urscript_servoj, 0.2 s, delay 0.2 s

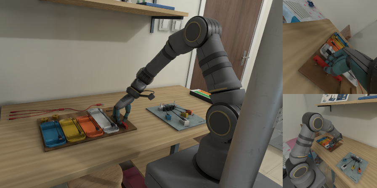R joints 1 28 3 107 47 52 -118, 449 123 26, 0 1 -100, 5 100 1, 6, tips 12 29 104, 20 47 105, 6 48 105. Torso joints 473. Base. Camera -179 476 409, 77 -54 -33, -55 -83 9
servoj([0.0141, 0.4881, 0.0592, 1.8675, 0.8257, 0.9131, -2.0515])
rq_move(237)
set_thumb([0.012, 0.029, 0.104])
set_index([0.020, 0.047, 0.105])
set_middle([0.006, 0.048, 0.105])
set_torso([0.473])
set_base([0.000, 0.000, 0.0000])

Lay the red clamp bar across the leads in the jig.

servoj([0.0130, 0.4783, 0.0579, 1.8666, 0.8211, 0.9208, -2.0421])
rq_move(255)
set_thumb([0.013, 0.038, 0.101])
set_index([0.019, 0.042, 0.104])
set_middle([0.005, 0.044, 0.103])
set_base([0.000, 0.000, -0.0001])
